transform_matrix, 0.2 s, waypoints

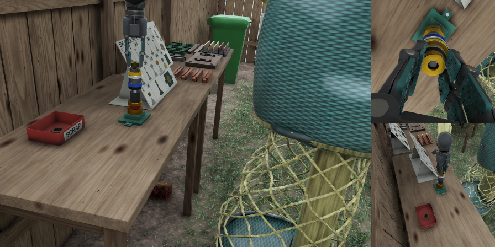R 586 217 1028, 0 1 -100, -86 -51 0, 28. Base. Camera -53 1209 1304, 36 -84 -40, -91 -42 6
matrix: 0.515 -0.857 -0.001 0.586 -0.857 -0.515 0.008 0.217 -0.007 -0.003 -1.000 1.028; gripper: 0.028
base: 0.000 0.000 0.000

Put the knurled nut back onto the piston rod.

matrix: 0.173 -0.985 0.002 0.586 -0.985 -0.173 0.008 0.217 -0.007 -0.003 -1.000 1.029; gripper: 0.019
